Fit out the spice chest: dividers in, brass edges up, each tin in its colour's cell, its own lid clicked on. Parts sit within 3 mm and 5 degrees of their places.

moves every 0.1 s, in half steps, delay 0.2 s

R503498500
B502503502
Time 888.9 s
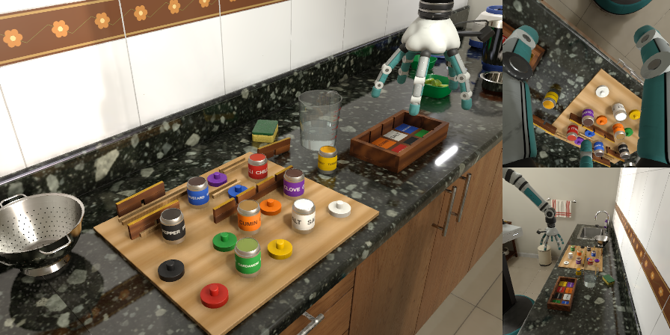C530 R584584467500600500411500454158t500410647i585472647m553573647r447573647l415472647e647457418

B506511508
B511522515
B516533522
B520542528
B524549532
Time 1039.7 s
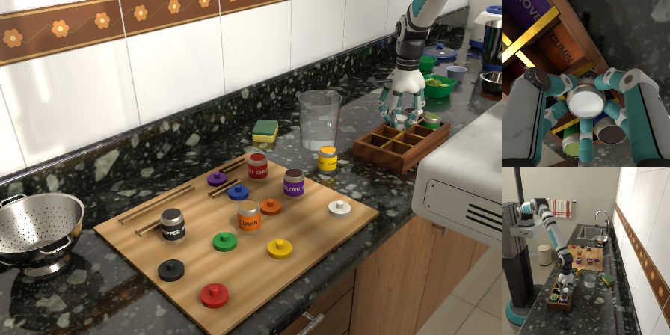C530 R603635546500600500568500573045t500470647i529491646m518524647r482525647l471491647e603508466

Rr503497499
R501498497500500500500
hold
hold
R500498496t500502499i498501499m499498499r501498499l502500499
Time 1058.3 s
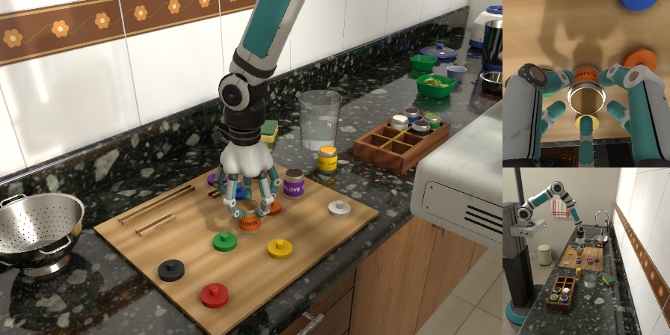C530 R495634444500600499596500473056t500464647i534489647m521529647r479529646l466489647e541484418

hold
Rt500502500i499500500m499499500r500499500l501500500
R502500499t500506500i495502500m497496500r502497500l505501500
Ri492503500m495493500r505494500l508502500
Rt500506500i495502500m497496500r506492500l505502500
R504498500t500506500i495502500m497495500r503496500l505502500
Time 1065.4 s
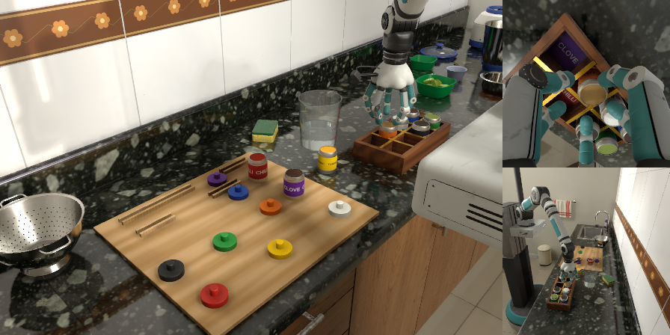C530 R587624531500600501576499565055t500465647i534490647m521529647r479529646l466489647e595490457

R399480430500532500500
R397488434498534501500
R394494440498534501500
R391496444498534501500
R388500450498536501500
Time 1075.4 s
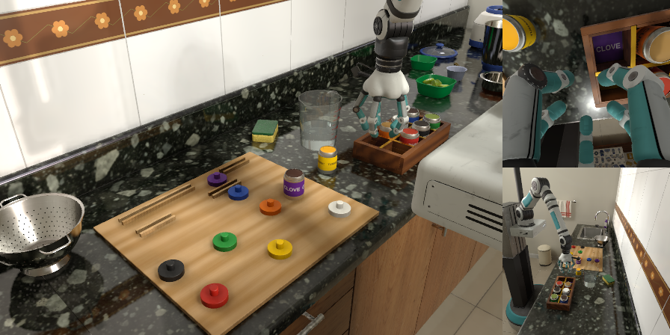C530 R572622505500600500595500468056t500464647i534489647m521529647r479529647l466489647e585477445

R391494430500496500500
R389496431
R392500432499496503500
R398502435
R413504445498498501500
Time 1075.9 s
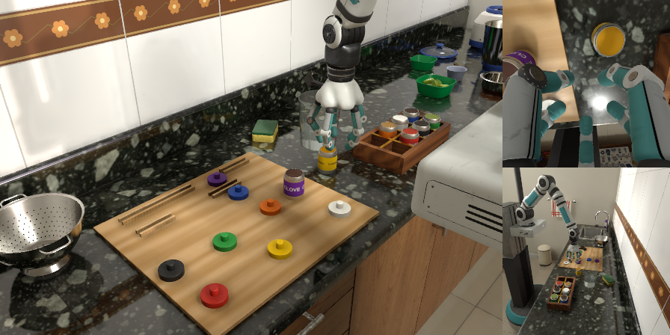C530 R541621486501600501596499471056t500464647i534489647m521529647r479529647l466489647e569474435

R431508458
R457510471
R478510485
R493506495501498502500
hold
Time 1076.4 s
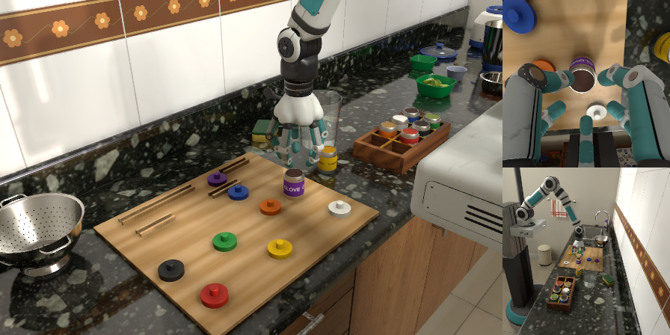C530 R522623474501600500596499472056t500464647i534489647m521529647r479529647l466489647e560477431

hold
hold
R502498499
R502500499
R503508501
R504518503
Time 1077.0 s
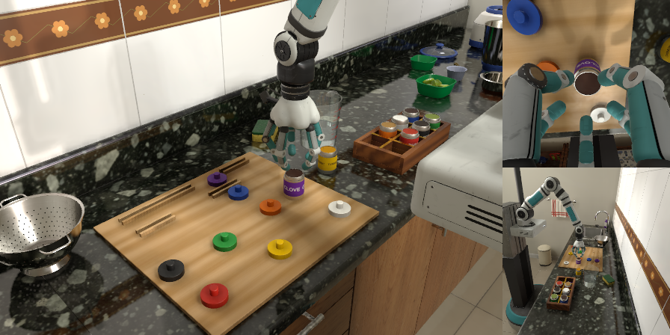C530 R521624474500600500596500473056t500464647i534489647m521529647r479529647l466489647e560477431

R504530503
R504538503
R503536501
R503528501
R502518499
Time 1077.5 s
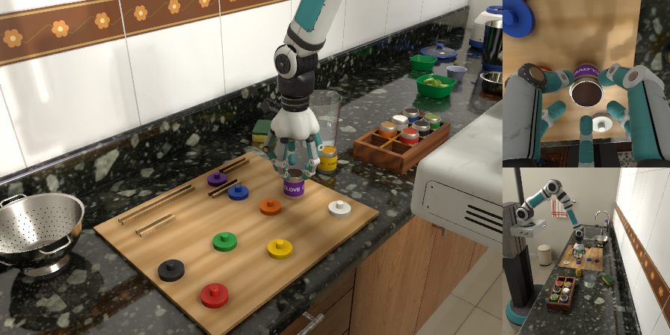C530 R521632474500600500596500473056t500464647i534489647m521529647r479529647l466489647e556482435

R502510499
hold
R503500501
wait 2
Rt500503500i497501500m499498500r502497500l502501500
R503500498t500506500i494502500m497495500r504495500l505502500
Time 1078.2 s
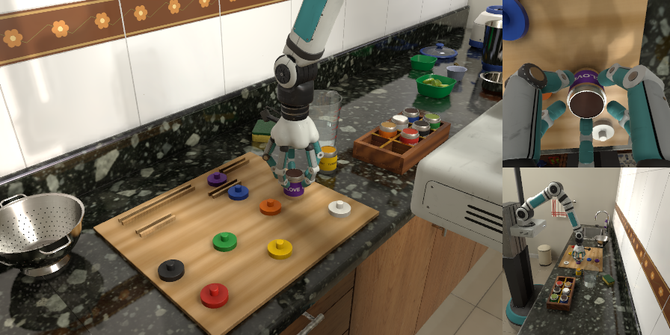C530 R521635475500600500596500473056t500464647i534489647m521529647r479529647l466489647e555485436

hold
Rt500506500i494502500m497495500r504494500l505502500
Rt500506500i494502500m496495500l505501500
R502496499t500502499i498501499m499498499r502498499l501500500
R502490499t500505497i492503496m495494496r505493496l507502497
R503478501t500509495i487505493m492489493r509488493l512504494
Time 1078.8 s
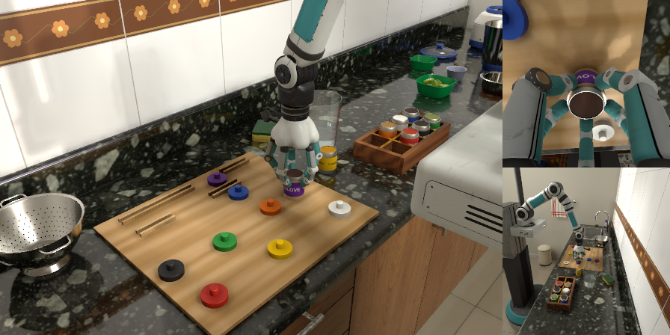C530 R521636475500600500596500473045t500470648i529490648m518525648r482525648l471491647e555485436

R506460503500496500500t500512494i483506492m490486492r511485491l516505492
R513444507500490500500t500512495m491487493r510486492l515505493
R529438523500482500500i484505493
R549442539498474501500
R564456549498470501500
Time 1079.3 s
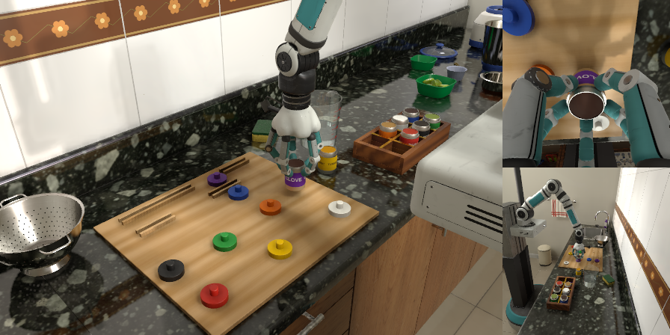C530 R522628475500600501597500477042t500471646i528491647m517524646r483524647l472491646e559479433

R569468555500468500500
R570480557500466500500
R568488556500464500500
R568494552502464499500
R568496552502464499500
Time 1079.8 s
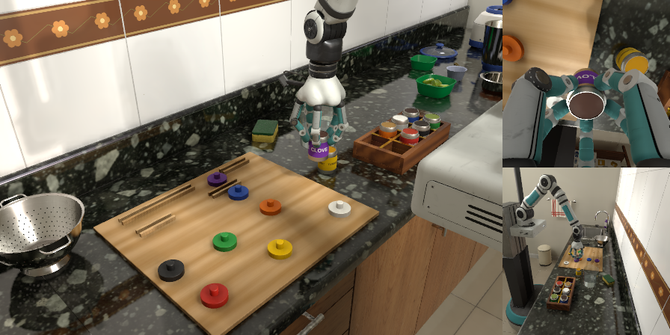C530 R538617489499600500600501505042t500471646i528491647m518524646r483524647l472491646e571474435

R566498553502466499500
R565502551500466500500
R568504552500464500500
R569504555502464499500
R572508556502466499500
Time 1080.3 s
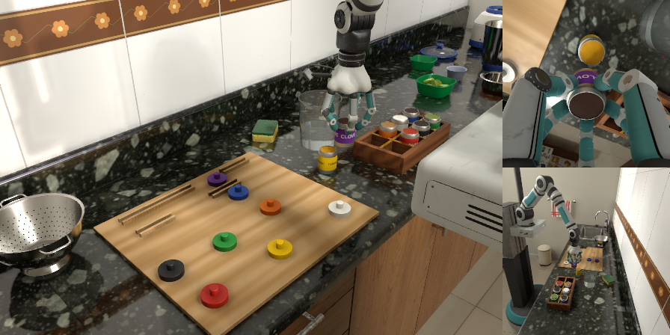C530 R556617504499600500592501538042t500471646i528491647m518524646r483524647l472491646e580476442

R572512556500468500500
R565514551500474500500
R554516543502480499500
R538516527502486499500
R520512512502492499500
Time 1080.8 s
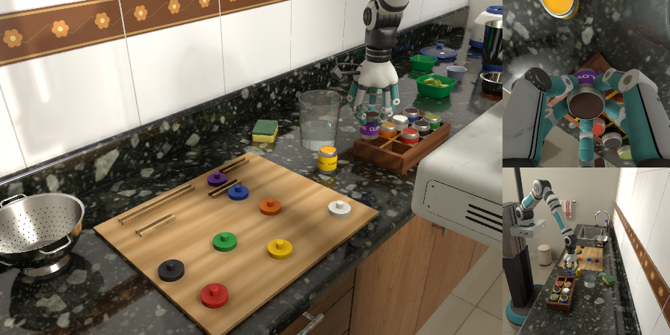C530 R577620520499600500575501566042t500471646i528491647m518524646r483524647l472491646e591484452

R506504503
hold
R499498498
R501498497
hold
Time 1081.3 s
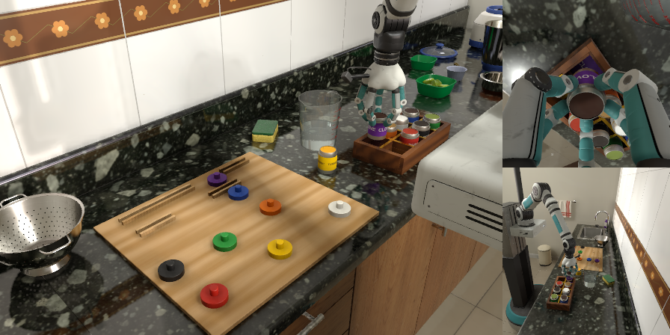C530 R581623524500600500572500570042t500471646i528491647m518524646r483524647l472491646e592486454

hold
hold
R500496496i484506493m490488494r509486493l515504494
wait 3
R499508498t500509497i487505495m492490496r508488495l512503495
R500520500t500507498i490504496m494492497r506490496l510502496
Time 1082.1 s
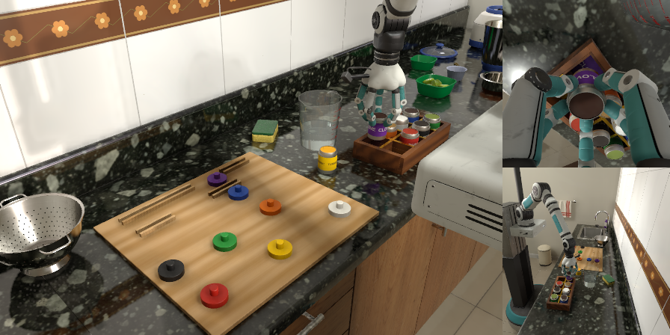C530 R581623523500600500572500570042t500471646i528491647m517524646r483524647l472491646e592486454

R500534500t500506498i491503496m495494497r505492496l508502497
R500542500t500505498i492503497r505493496l507502497
R499540498i493503497m496495498r505494497l506502498
R499530498t500504498i494502497m497496498r504494497
R501520497i494502498l505501498
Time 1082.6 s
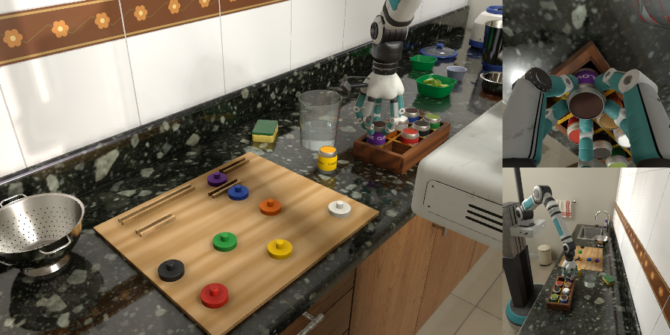C530 R581632524500600500572500570043t500470647i528491647m517524647r482524647l472491647e591492458

R501510497t500504499r504495498
R502502499i494502498
Rt500504499m498497499
Ri495502498
Rl504502499
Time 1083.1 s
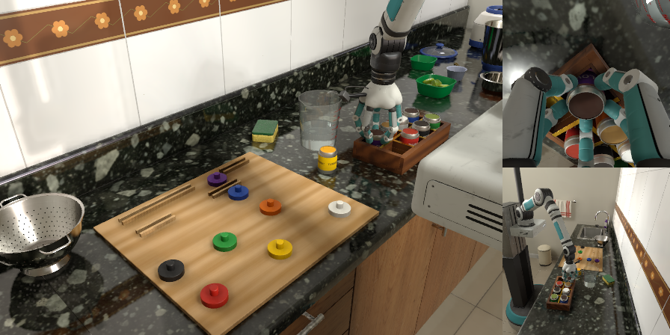C530 R580635524500600500572500570044t500470647i528490647m518524647r482524647l471491646e591494459

R501502497t500503499i496501499m498498499r503497499l503501499
Rt500501500i499500500m499499500r501499500l501500500
R501504497t500499500i501500500m500501500r499500500l500499500
Rl499500500
R501500497t500499500i501500500m501501500r500501500l499500500
R501490497t500499500r500501500l499500500
R501478497t500497500i503499500m502502500r498503500l497499500
R499458498t500495500i505498500m503503500r497504500l496499500
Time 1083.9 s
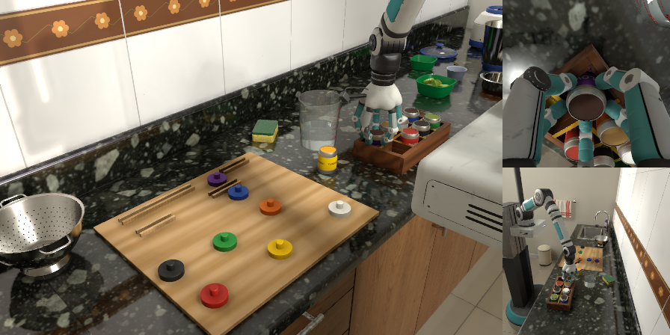C530 R580636524500600500572500570047t500468647i530490647m518526647r481525647l470490647e591494459

R495444496500498500500
R479436487500496500500i502499500
R461436478498496501500
R433454466498496501500t500501500
R412476457500494500500t500501499r500500499
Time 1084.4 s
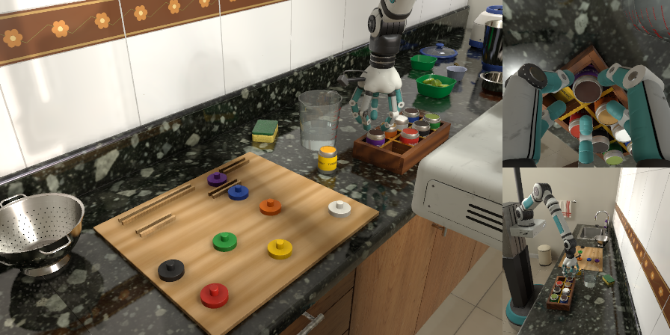C530 R576621521499600500570500571056t500463647i534488647m521529647r479529647l466489647e589484452

R402498451500494500500
R405514452500494500500
R420524459
R440528469498498501500
R464524481498498501500
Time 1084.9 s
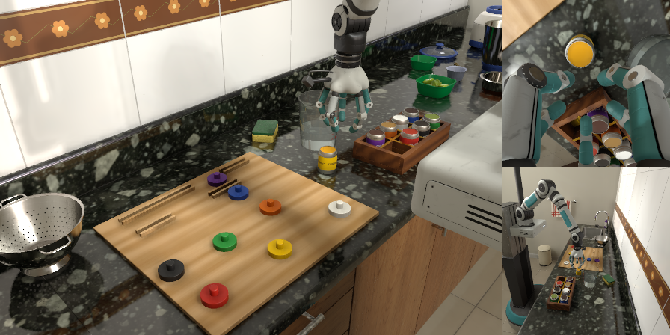C530 R553621510500600500567500575055t500464646i534488647m521529647r479529646l466489647e579482447

R485518490
R496508497
hold
hold
hold
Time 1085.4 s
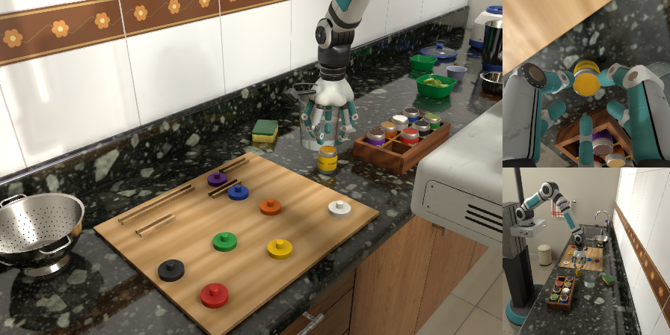C530 R546626507500600500566500575055t500464646i534488647m521529647r479529646l466489647e573485448

hold
hold
R503500501
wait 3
R503508496
R503518496
R501530497
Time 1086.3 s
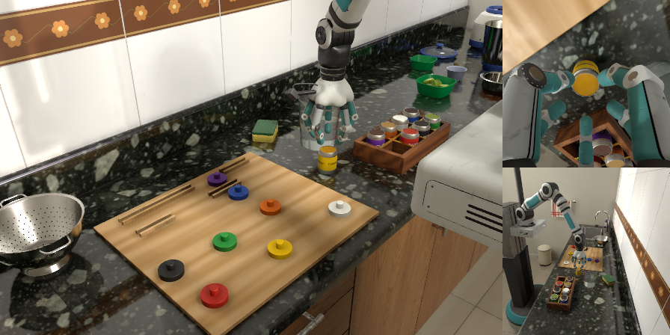C530 R546626507500600500566500575055t500464646i534488647m521529647r479529646l466489647e573486448

R502538499
R503536498
R502528499
R502518499
R502510499
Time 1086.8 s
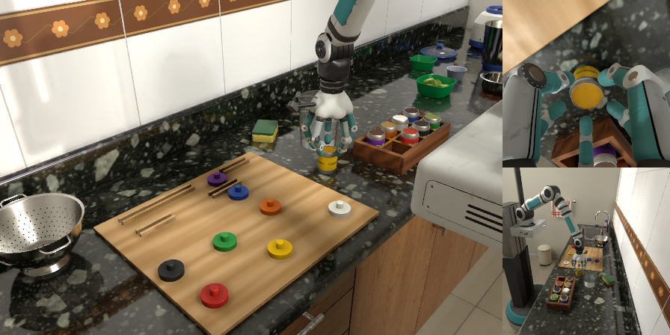C530 R546635507500600499566501575055t500464646i534488647m521529647r479529646l466489647e571492452

hold
hold
hold
R501500497t500503500i495502499m497497499r502498500l504501499
Rt500506500i494502499m496495499r504495500l505502499
Rt500509500r506492500l505502500
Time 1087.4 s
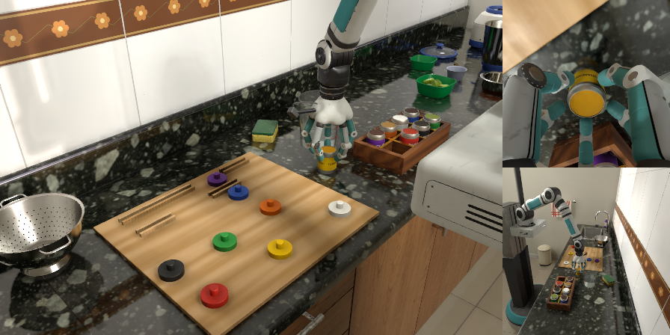C530 R546638507500600500566500575055t500464646i534488647m521529647r479529646l466489647e571493452

Rt500504500i495502500m497496500r503496500l504501500
Rt500499500i496502500m501500500l504501500
R502498499i501500500r500500499l502501500
R502488499t500506498i495502497m497495497r505494497l505502498
R502476499t500510497i489504495m492490496r508489495l511504496
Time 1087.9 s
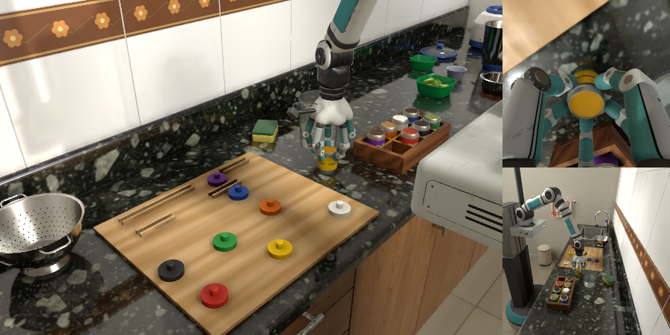C530 R546638507500600500566500575046t500469647i529490647m519525647r482525647l471491647e571493452

R512458500t500513496i484505493m490487494r511485493l515505493
R526442502500498500500r510486493
R555434504500496500500
R583436509500494500500
R605444513500492500500t500511495
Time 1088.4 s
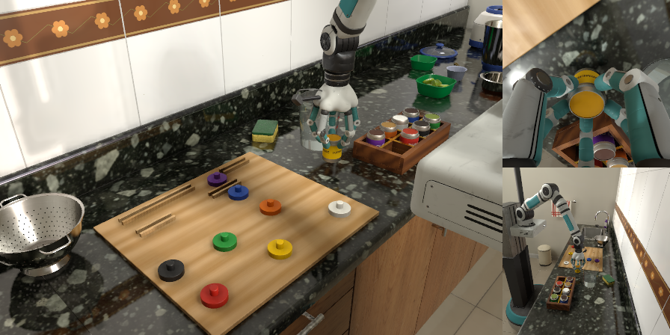C530 R550628507500600500565500576042t500471647i528491646m518524646r483524646l473491646e574487449

R619452512500492500500
R621466513500494500500
R615484514499494498500
R592510509499494498500
R565530505
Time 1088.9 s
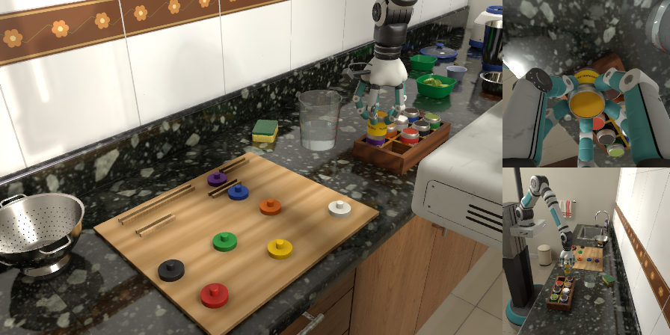C530 R583615511499600500559501580042t500471646i528491646m518524646r483524646l473491646e593476446

R535534501502498499500
R513526499
R501512497
R501502497
hold
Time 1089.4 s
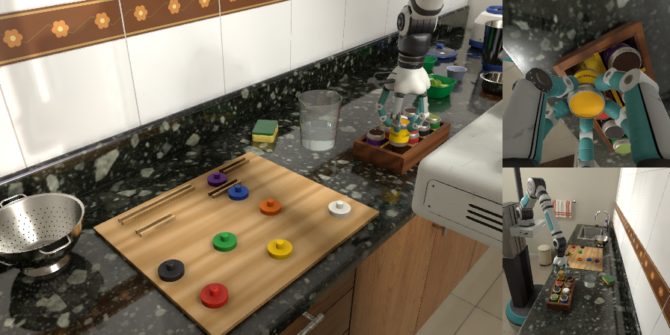C530 R592623512499600500558500582042t500471646i528491646m518524646r483524646l473491646e598480450

hold
hold
hold
R499498498
R498496497
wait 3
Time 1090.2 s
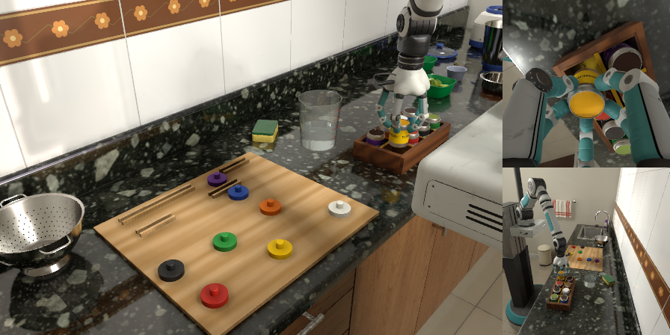C530 R592623512500600500558500582042t500471646i528491646m518524646r483524646l473491646e597479449

R502508499t500509496i489503496m493490495r508489494l510504496
R501520497t500507497i492503497m495492497r507491496l507503497
R499534498497500499500t500506497i493502497m496493497r506492496l506503497
R499542498t500506498i494502498m496495498r505493497l504502498
R502540499t500505498i495502498m496495498r504494497
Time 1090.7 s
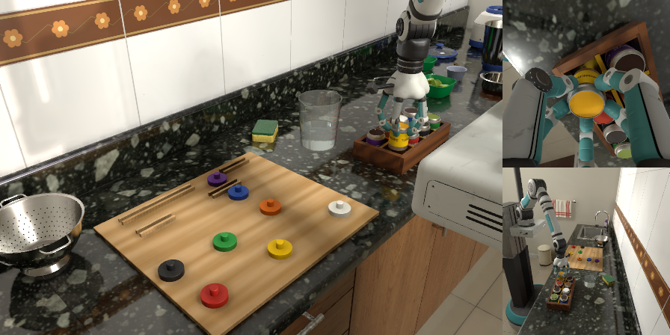C530 R592626512500600500558500582043t500471646i529491646m518524646r483524647l473491646e597481451

R501532497i496502498m497496498l503502498
R501520497t500505498i496502499r504495498l503502499
R501510497t500504498i496501499
Rm497496498
Rt500504499i497501499r503495498l503501499
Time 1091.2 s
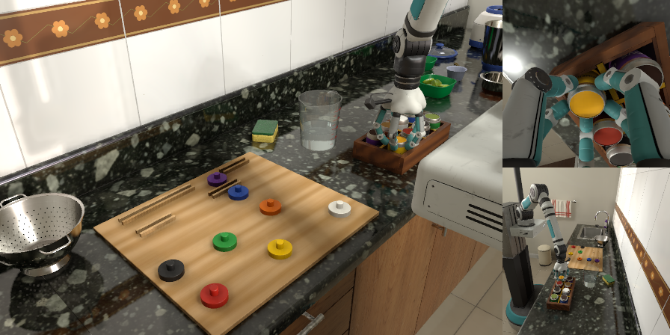C530 R592635512500600499558501582043t500471646i529491647m518524646r483524647l472491646e597488456

Rm497497499
hold
R501502497t500503499i498501499m498498499r503496498l502501499
Rt500501500i499500500m499499500r501499500l501500500
R501504497t500499500i501500500m501500500r500501500l499500500
hold
R501500497t500499500i501500500m501501500r499501500l499500500
R501488497t500499500i501500500l499500500
R500476496t500497500i503499500m502503500r498502500l497499500
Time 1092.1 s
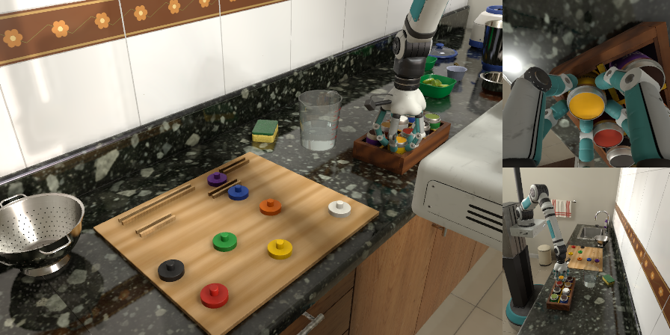C530 R592636512500600499558501582046t500469647i530490647m519525647r482525647l471491646e597488456

R492468490t500496500i504499500m502503500r498503500l496499500
R480464484i503499500r497503500l496499500
R460468469t500498500r498502500
R440474453m500501500l499499500
R419482437
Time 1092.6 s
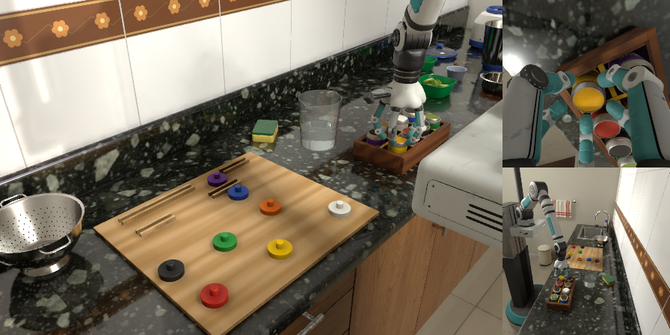C530 R590630511500600499558501582053t500465647i534489647m521528647r480528647l467490647e596484453

R406486429
R400490423
R397492422
R399496421
R399498421
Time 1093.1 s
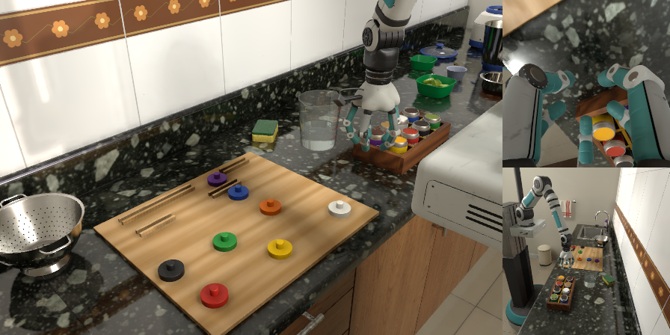C530 R564625492501600499558500582055t500465647i534489647m521529647r479529647l466489647e580475441

R397500422
R398500424
R400500423
R400502423
R398504424
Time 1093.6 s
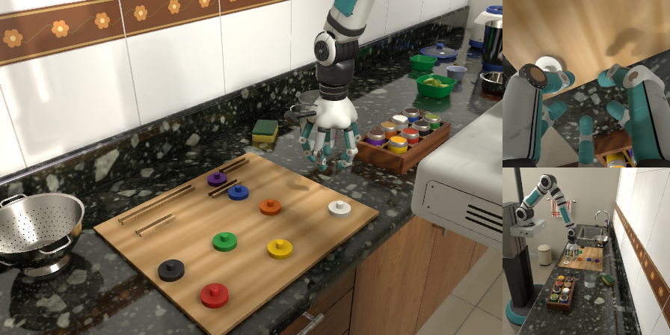C530 R539625473501600499558500582055t500465647i534489647m521529647r479529647l466489647e567473432

R398504424
R398506424
R400508423
R402508426501500502500
R407510431
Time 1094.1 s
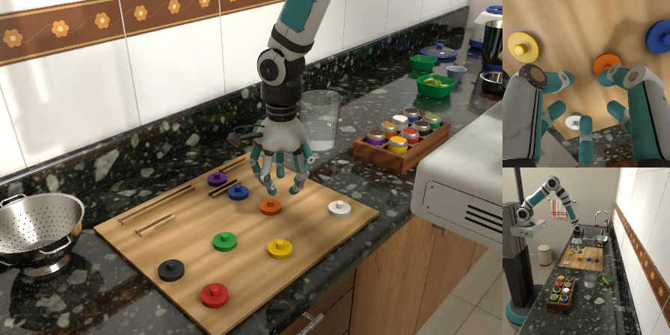C530 R510626451501600499558500582055t500465647i534489647m521529647r479529647l466489647e551476421

R420510439
R437512453
R460512469
R479510482
hold
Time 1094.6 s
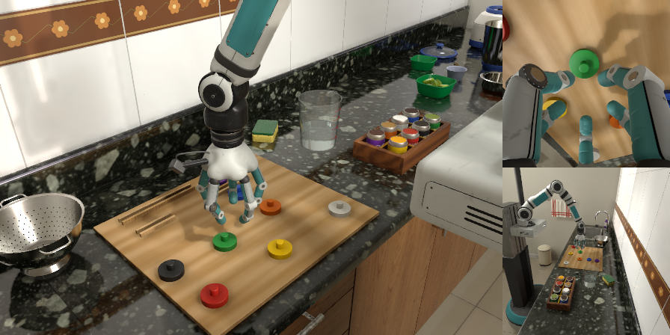C530 R485630432501600500558499582055t500465647i534489647m521529647r479529647l466489647e537484410

hold
R503498501
hold
hold
hold
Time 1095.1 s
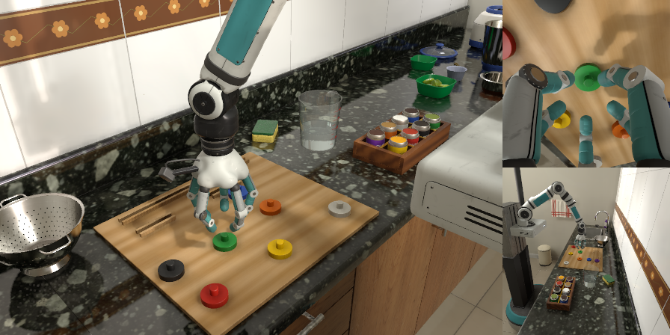C530 R483631431500600500558500582055t500465647i534489647m521529647r479529647l466489647e537485409

hold
R505498502
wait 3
R501512502t500504500i496501500m498497500r503497500l503501500
R499528503t500508500i493502500m496494500r505494500l506502500
R501540502t500511500i490503500m494492500r507491500l509503500
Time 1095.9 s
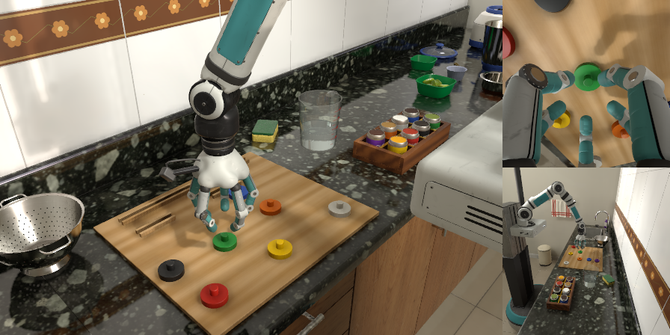C530 R483632431500600500558500582055t500465647i534489647m521529647r479529647l466489647e537485409

R501542502t500509500i489504500m493491500r507490500l511504500
R503532501i494502500m497496500r504495500l505502500
R503518501t500504500i495502500m497496500r503496500l505502500
R503506501t500503499i496501498m498497499r503496498l503501499
Rt500504499i495502498m497496498r503495498l505501498
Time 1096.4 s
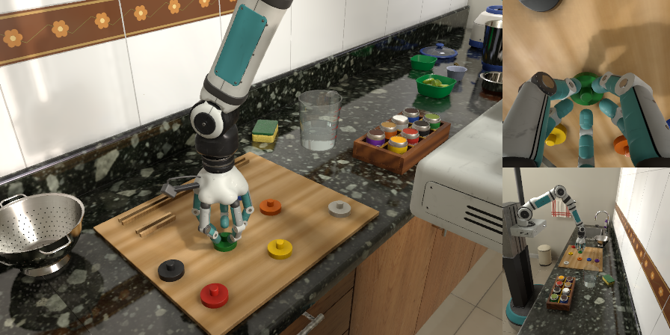C530 R482641432500600500558500582032t500476647i523493647m515520647r486519647l477493647e532492411

Rt500501500i499500500m499499500r500499500l501500500
Rl501500501
Rt500501500i500500501m500500501r500500501
R503500498t500505500i496501500m498497500r503497500l504501500
Ri495502500m497496500r503496500l505502500
Rt500505500i495502500m497496500r503495500l505502500
